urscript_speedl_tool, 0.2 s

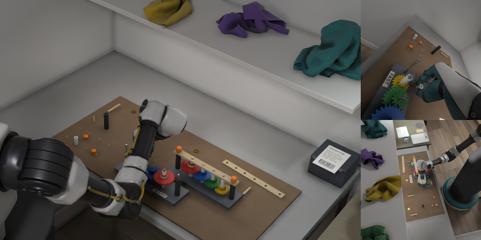R -53 1227 1448, 0 100 0, -68 0 73, 5, tips 15 37 124, 21 57 125, 4 58 126, -13 53 122, -28 54 109. Base. Camera 1263, 3 60 80, 100 -5 0

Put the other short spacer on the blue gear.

speedl(in_tool([0.019, -0.029, -0.103, -0.01, 0.00, 0.33]), a=5)
rq_move(255)
set_thumb([0.000, 0.000, 0.000])
set_index([0.000, 0.000, 0.000])
set_middle([0.000, 0.000, 0.000])
set_ring([0.000, 0.000, 0.000])
set_little([0.000, 0.000, 0.000])
set_base([0.000, 0.000, 0.00])
